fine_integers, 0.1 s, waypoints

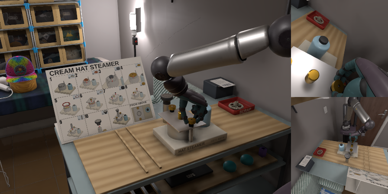R 477 125 129, 0 0 -100, -24 -97 0, 21, tips 14 28 124, 24 62 125, 6 64 124, -10 43 56, -22 42 51. Base. Camera -161 690 586, 79 -47 -40, -52 -86 -2
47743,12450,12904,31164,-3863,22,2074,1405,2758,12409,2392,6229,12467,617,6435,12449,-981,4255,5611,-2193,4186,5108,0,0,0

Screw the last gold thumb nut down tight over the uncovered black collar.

47639,12505,12871,31128,-3995,-106,627,1415,2855,12410,2393,6129,12467,617,6332,12448,-996,4207,5642,-2106,4060,5232,53,0,1
